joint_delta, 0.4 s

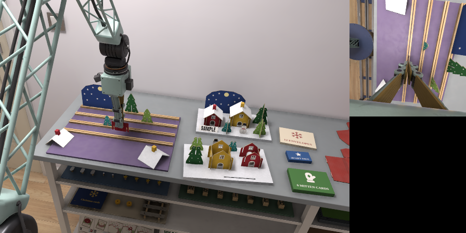R joints 2 34 112 0 34 -92, 729 -25 96, 0 0 -100, 100 0 0, 1. Torso joints 56. Camera -255 -398 857, 81 12 -57, 18 -98 5

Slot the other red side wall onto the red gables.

R573478482502541565499
